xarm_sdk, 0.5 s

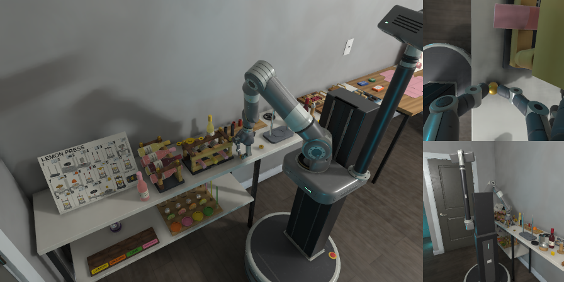R 143 -419 827, 14 -3 -99, -1 -100 3, 13, tips 0 -20 174, 30 118 162, 0 16 176, -30 119 162. Base. Camera 911 565 1906, -39 -68 -62, -86 50 -1
arm.set_servo_cartesian([143.3, -419.0, 826.8, 178.2, -8.0, -0.1])
arm.set_gripper_position(71)
arm.move_thumb(0.0, -20.1, 174.2)
arm.move_index(30.3, 118.5, 161.8)
arm.move_middle(0.0, 15.9, 175.5)
arm.move_ring(-30.3, 118.9, 161.8)
base.move(0.0, 0.0, 0.0)

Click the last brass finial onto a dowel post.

arm.set_servo_cartesian([143.7, -418.6, 902.9, 178.2, -8.0, -0.1])
arm.set_gripper_position(0)
arm.move_thumb(0.0, 8.9, 160.2)
arm.move_index(30.3, 103.2, 172.0)
arm.move_middle(0.0, -26.1, 150.5)
arm.move_ring(-30.3, 103.6, 172.4)
